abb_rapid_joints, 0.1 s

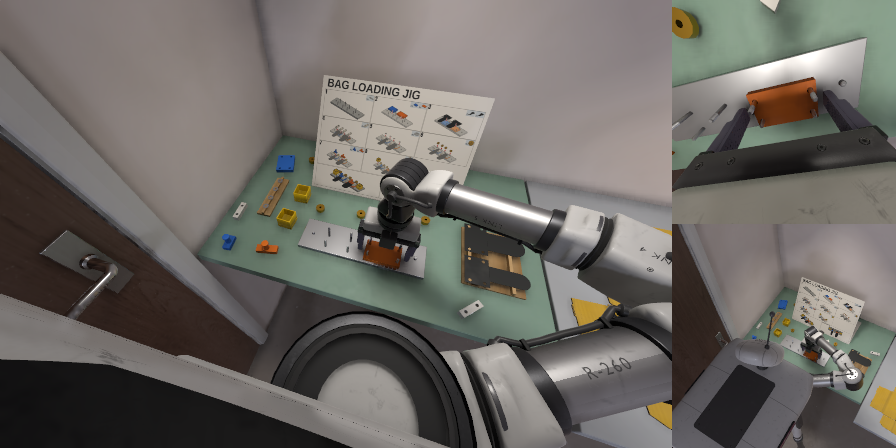R joints 70 102 -94 138 -84 79 -112, 565 -7 855, 0 0 -100, -2 -100 0, 103. Torso joints 593. Base. Camera 241 20 1375, 57 16 -81, 27 -96 0
MoveAbsJ [70.0,102.0,-93.6,137.6,-84.3,78.6,-112.2], vmax, fine, tool0;
g_MoveTo 103.0;
Set_torso [592.6];
Set_base [0.0,0.0,0.0];

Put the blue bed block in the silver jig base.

MoveAbsJ [70.5,103.7,-89.2,137.2,-79.8,80.5,-113.0], vmax, fine, tool0;
Set_base [-0.1,-0.3,0.0];
